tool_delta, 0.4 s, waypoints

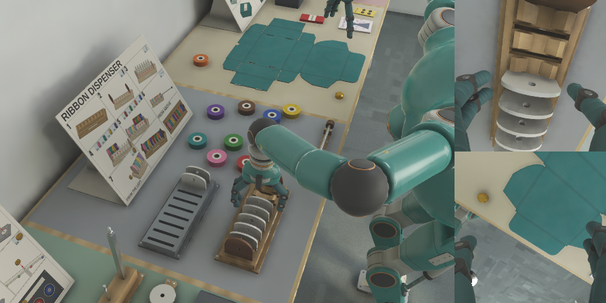R 367 767 1438, 0 100 0, -29 1 96, 126, tips 0 -75 146, 12 74 147, -12 74 147. L 74 913 785, -1 100 2, 97 1 -22, 91, tips 0 54 146, 12 -54 147, -12 -54 147. Base. Camera 1750, 0 68 73, 100 1 0

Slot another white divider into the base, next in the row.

Rm500500500 L501496476t500500500i500500500m500500500
